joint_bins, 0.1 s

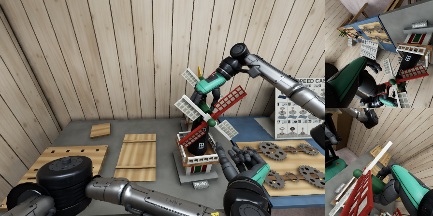R joints 82 35 -62 58 108 -95 -71, 551 -187 1172, 0 1 -100, -12 99 1, 49, tips 14 14 124, 25 78 125, 7 78 126, -10 43 56, -22 42 51. L joints 63 -2 -92 115 -8 -88 -37, 360 -197 1162, 100 5 1, -5 86 50, 41, tips 15 -19 124, 24 -75 126, 6 -75 125, -10 -40 66, -22 -40 60. Torso joints 390. Base. Head -3 31. Camera 96 -5 1471, 84 -4 -53, -5 -100 0

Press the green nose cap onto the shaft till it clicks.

128 128 128 128 128 128 128 173 129 124 128 128 132 128 128 132 128 128 128 129 128 129 130 128 128 128 128 128 128 128 109 128 128 128 128 128 128 128 128 128 128 128 128 128 128 128 128 128 128 128 128 128
